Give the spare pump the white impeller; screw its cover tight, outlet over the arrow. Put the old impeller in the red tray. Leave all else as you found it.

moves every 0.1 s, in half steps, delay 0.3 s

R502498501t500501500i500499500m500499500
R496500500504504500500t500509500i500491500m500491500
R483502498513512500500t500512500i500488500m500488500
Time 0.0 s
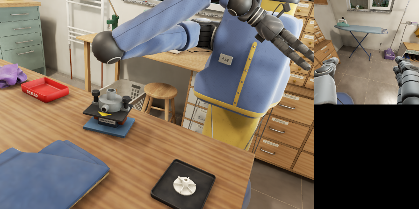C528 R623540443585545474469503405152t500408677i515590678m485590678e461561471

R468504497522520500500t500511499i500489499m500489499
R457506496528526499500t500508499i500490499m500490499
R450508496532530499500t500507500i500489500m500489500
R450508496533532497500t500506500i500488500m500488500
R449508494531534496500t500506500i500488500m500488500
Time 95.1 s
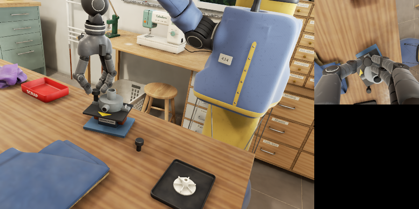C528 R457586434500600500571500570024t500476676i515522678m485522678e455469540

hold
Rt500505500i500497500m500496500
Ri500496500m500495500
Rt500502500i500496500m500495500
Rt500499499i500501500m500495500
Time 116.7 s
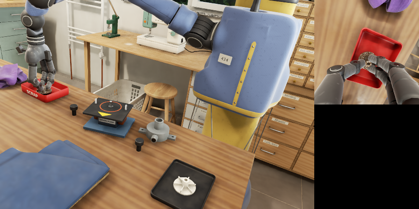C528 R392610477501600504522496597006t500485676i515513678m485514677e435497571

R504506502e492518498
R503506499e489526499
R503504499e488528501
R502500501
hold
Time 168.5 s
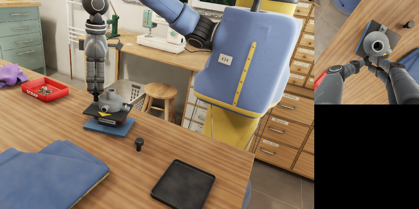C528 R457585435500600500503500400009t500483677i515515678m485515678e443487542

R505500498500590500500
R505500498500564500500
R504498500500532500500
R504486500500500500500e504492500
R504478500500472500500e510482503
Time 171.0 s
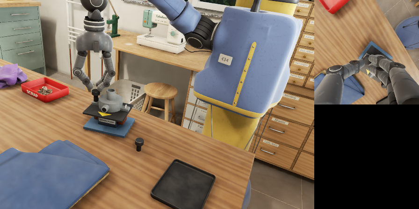C528 R456583434500600500586500551009t500483676i515515678m485515678e451474541

R504496500500400500500e516480495
R504496500500400500500
R506496501500400500500
R506498501500398500500e520480497
R504498502500398500500
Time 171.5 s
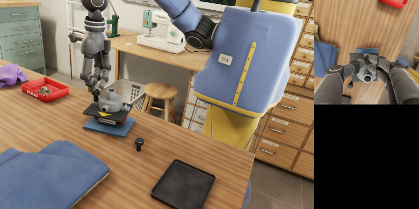C528 R457583434500600500511500599009t500483676i515515678m485515678e456468541

R505496503500398500500
R505496503501400498500e520478497
R504498505501400498500
R503496504500402500500
R503496504500414500500
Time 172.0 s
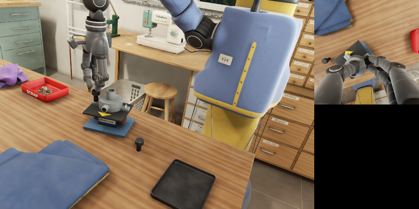C528 R458583434500600500427500568009t500483676i515515678m485515678e462462540

R504496502500450500500
hold
hold
R502508501e484516496
R503518499500508500500e468534497
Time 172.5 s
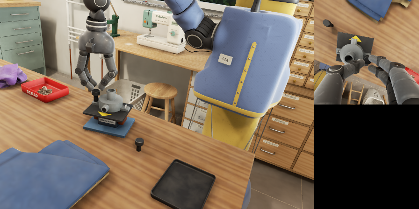C528 R458583434500600500400500508009t500483676i515515678m485515678e466458540

R503516499500542500500e446558499
R501506498500578500500e450558501
R501500498500598500500
R503500499499604502500i500501500
R503500499499604502500t500501501
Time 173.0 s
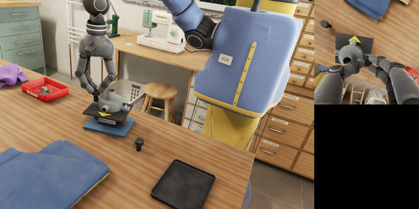C528 R458585434500600500404500527010t500483676i515515678m485516678e458466541

R503500499500604500500e480526494
R501500498500604500500t500501500i500499500
R500500500502604501500t500504498i500496499m500496499
R500500500499604502500t500503498i500497499m500497499e481528497
R502500501499604502500
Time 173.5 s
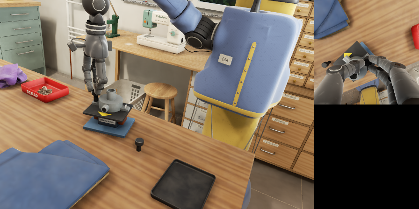C528 R457585434500600500464500593010t500484677i515515678m485516678e452473541

R502500501499602502500t500502499e483524498
R502500501500602500500t500503499i500496499m500496499
R502500501500604500500t500504499e483526498
R502500501500604500500
R502500501499600502500e487522500
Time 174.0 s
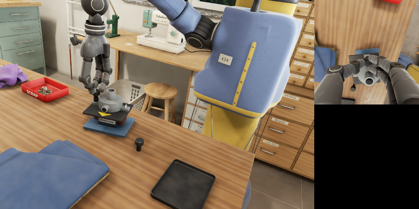C528 R457585434500600500546500589009t500484676i515515678m485516678e449478541

R504500502499600502500i500495499m500496499
R504500502499600502500i500496499
R504500502499598502500t500503499i500497499m500498499e487522500
R504500502500598500500t500502499i500498499
R504500502500600500500e489518499
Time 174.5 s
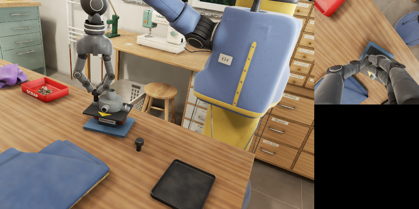C528 R456585435500600500600500509008t500484676i515514678m485515678e445484541

R504500502499600502500t500501499i500499500m500499500
R504500500499600502500t500503499i500498500m500498500e491518500
R504500502499598502500t500504499e502496501
R504500502500594500500t500505498i500497499m500497499e506488501
R504500500499592502500t500504499
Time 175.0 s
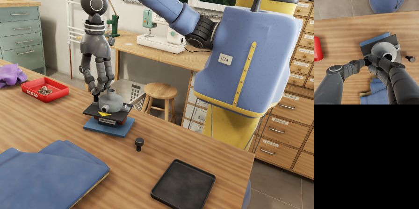C528 R457585435500600500569500428009t500483676i515514678m485515678e442488542

R504500500499594502500t500503499i500498499m500498499e492516498
R504500500500598500500t500502500
R506500501500600500500i500499500m500499500e490518497
R506500501499600502500
R504500500499582502500
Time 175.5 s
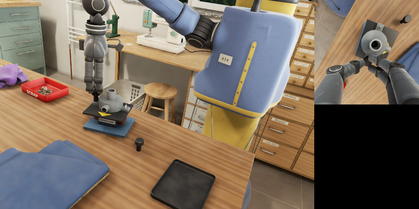C528 R457585435500600500499500400008t500484676i515514678m485515678e443487542

R504500500500552500500t500501500
R504494500
R504484500500494500500m500499500
R502480501500462500500t500500499i500499500e508486502
R501484503500430500500e509484500
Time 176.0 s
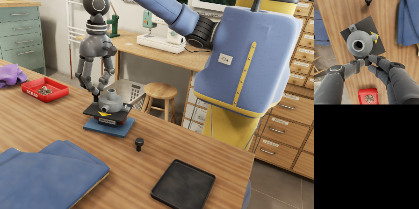C528 R457585435500600500430500429009t500484677i515514678m485516678e441491541

R501492503500410500500t500499500i500502500e507488499
R502496501500402500500e505490498
R500498500500402500500
R500496500500402500500e505490498
R499498502500404500500
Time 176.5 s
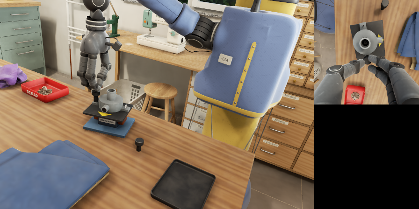C528 R457583435500600500475500403008t500484676i515514678m485515678e443487542

R500496500500404500500e508488497
R501498498500402500500
R501496498502402501500e512484495
R501496498502402501500
R503496499500402500500e511484497
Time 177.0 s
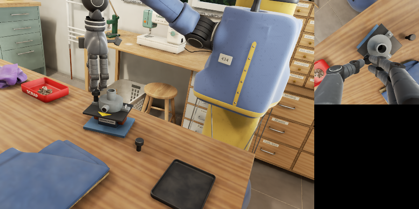C528 R456583435500600500560500420009t500483676i515515678m485515678e445483542

R503498499501402498500
R503496499500404500500
R502496496500402500500e511484497
R503498499500400500500
R505498498500398500500e514482496
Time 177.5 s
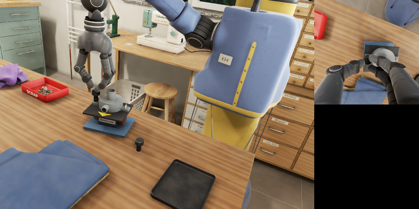C528 R456583434500600500600500497009t500483676i515515678m485515678e448479542

R505498498500398500500
R505494498500398500500e516480495
R504496500501398498500
R504496500500398500500e517480498
R504498500500400500500
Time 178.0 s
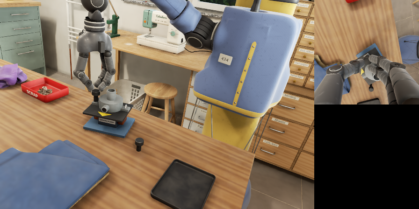C528 R457583434500600500563500578009t500483676i515515678m485515678e452473541

R506496501500400500500
R504496500501398498500e517478498
R504496502500398500500
R505496503500398500500
R505498503500398500500e522480498
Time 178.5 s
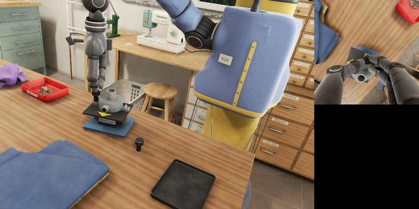C528 R457583434500600500475500597009t500483676i515515678m485515678e457467540

R504498505501398498500
R505496503501398498500
R504494502500414500500e518480496
R503498504500452500500
hold
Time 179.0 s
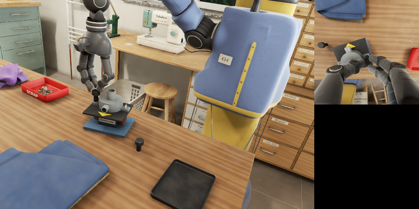C528 R458583434500600500407500537009t500483676i515516678m485515678e464460540

hold
hold
R503506499
R503516499500506500500e471532496
R503514499500542500500e445560501
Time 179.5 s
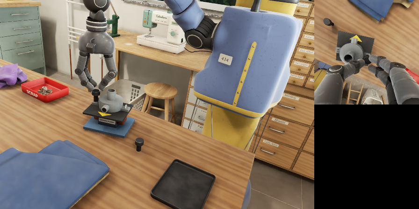C528 R458583435500600500400500507009t500483676i515516678m485515678e465458540

R501506498499580502500i500499500e447560502
R501500498499598502500
R504500497499604502500
R503500499500604500500e478528495
R501500498500604500500
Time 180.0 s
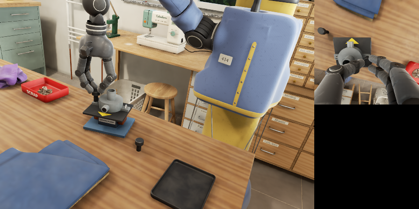C528 R458585434500600500410500544009t500483676i515515678m485515678e456468541

R501500498499602502500m500499499
R500500500499602502500e481528497
R500500500500604500500
R502500501500604500500e483526498
R502500501499602502500
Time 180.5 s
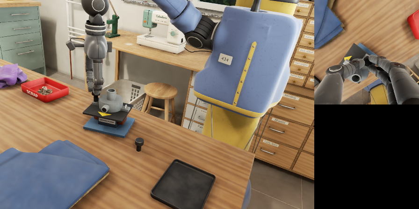C528 R457585434500600500482500598010t500483676i515515678m485516678e451475541

R502500501499602502500
R502500501500604500500m500498500e485524499
R502500501500602500500i500501500
R502500501499600502500
R504500502499600502500m500498500e485524499
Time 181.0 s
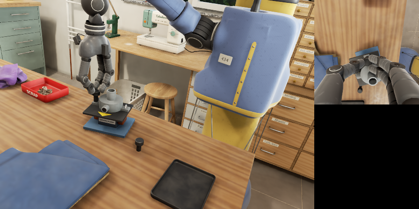C528 R456586434500600500569500573010t500483676i515515678m485516678e447480541

R504500502500598500500m500497499
R504500502500598500500e489518499
R503500504500598500500
R504500505499598502500t500501501
R505500503501600503500i500499500m500499500e490520497
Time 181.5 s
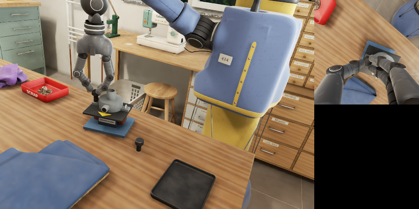C528 R456586434500600500600500491009t500483676i515516678m485515678e444485541

R505500503500600500500
R506500501500596500500t500501500m500499500e503496499
R505500503500592500500e507484499
R506500501501592503500t500501499
R506500501499594502500e492514498
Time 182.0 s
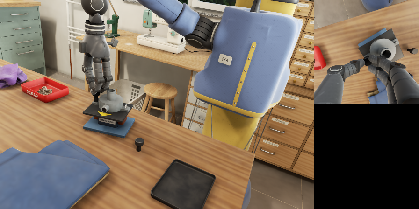C528 R456585435500600500562500421009t500483677i515515678m485514678e442489542

R506500501500598500500m500500499
R506500501500598500500m500501500
R507500499499598502500
R507500499499582502500m500499500
R505500498500552500500
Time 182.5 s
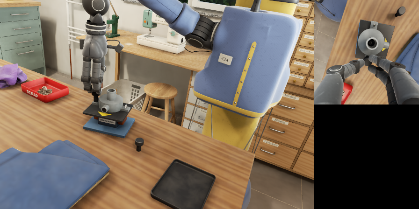C528 R457586435500600500472500404009t500483677i515515678m485515678e442489541

R503494499e500502500
R503482499500492500500e507488504
R504478502500462500500e509482505
R503486504500430500500e505486503
R501494503500410500500t500499500m500501500e504490502
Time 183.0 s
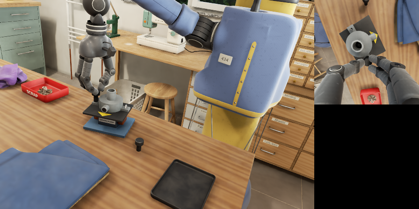C528 R457585435500600500430500429009t500483677i515515678m485515678e441490541

R500496500500404500500
R500498500500404500500e507490499
R500498500500404500500
R500496500500404500500
R500496500501404498500e508488497
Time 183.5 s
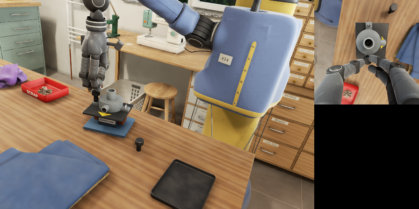C528 R457583435500600500492500400009t500483677i515515678m485515678e443486542

R500496500501404498500
R501496498500404500500
R501496498500400500500e509486496
R501496498500400500500
R503496499500400500500e512482495
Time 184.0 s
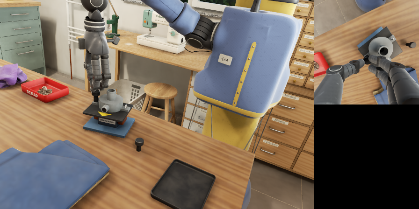C528 R456583435501600500566500424010t500483677i515515678m485516678e445483542

R503498499500400500500
R504498497500400500500e514482496
R504498497500400500500
R505496498500398500500
R504496500500400500500e513482498
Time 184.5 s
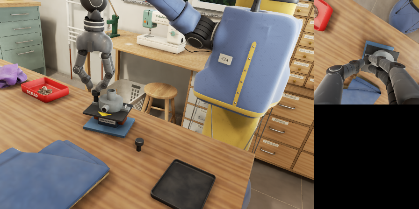C528 R456583434501600500599499515010t500483677i515515678m485516678e449477542

R504496500500400500500
R504496500500400500500
R505498498500400500500e515482497
R504498500500400500500
R504496500500398500500e520478497
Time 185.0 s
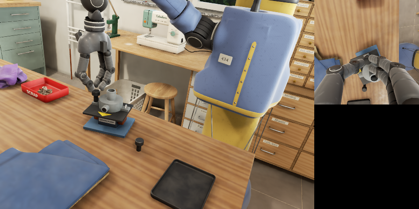C528 R457583434500600500548500588010t500483677i515515678m485516678e453472541

R504496502501398498500
R505496503501400498500
R506496501500400500500e517480498
R505496503500400500500
R505496503500400500500e522476498
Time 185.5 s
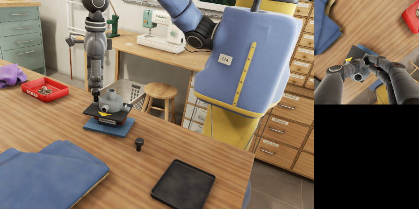C528 R457583434500600500458500591010t500483677i515515678m485516678e458466540

R503498504501400498500
R503496504501400498500
R503496504500402500500
R503496504500414500500e504496500
R502496501500450500500
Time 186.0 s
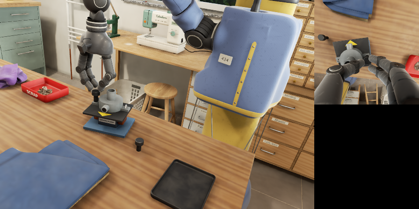C528 R458583434500600500402500522010t500483677i515515678m485516678e465459540

R502498501
hold
hold
hold
R503508499e483518498
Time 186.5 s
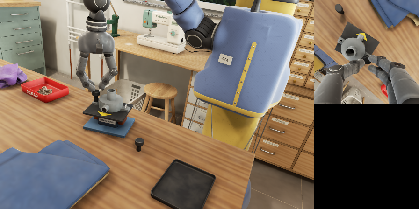C528 R458583435500600500404500473010t500483677i515515678m485516678e466458540

R503520499500506500500e467536498
R503518499500542500500e447558502
R503504499500580500500e449554503
R503500499500600500500i500501500m500499500
R503500499499604502500t500501500
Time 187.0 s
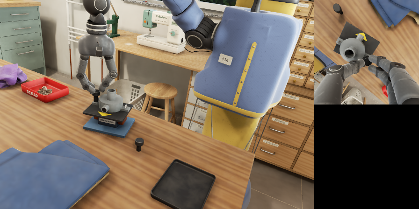C528 R458586434500600500401500485010t500483677i515515678m485516678e460464540

R504500497499604502500i500501501e480530496
R501500498500604500500
R501500498500606500500m500498500
R500500500499606502500e480526494
R501500498499604502500t500501500
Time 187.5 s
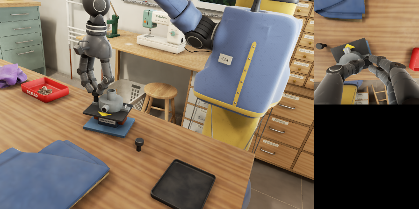C528 R458586434500600500428500570010t500483677i515515678m485516678e453472541

R503500499500602500500
R500500500500600500500m500497499e484526496
R500500500500600500500
R502500501499600502500
R501500503499600502500m500497499e488522498
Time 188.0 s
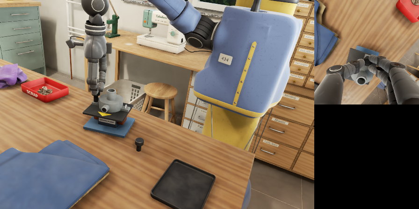C528 R457586434500600500505500600010t500483677i515515678m485516679e449477541

R502500501500600500500
R502500501500600500500m500497499
R501500503500600500500i500500499m500497499e488522498
R504500502499600502500
R504500502499600502500
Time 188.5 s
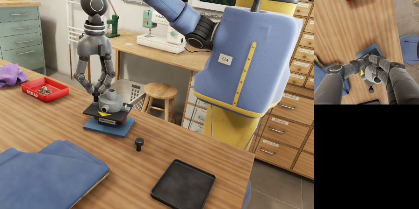C528 R456586434500600500581500558010t500483677i515515678m485516678e446482541

R504502502500598500500t500501499m500497499e488520496
R503500504502600501500m500499499
R505500503501600503500m500499500
R505500503499598502500e499502502
R505500503499596502500i500500501m500499500e507486504
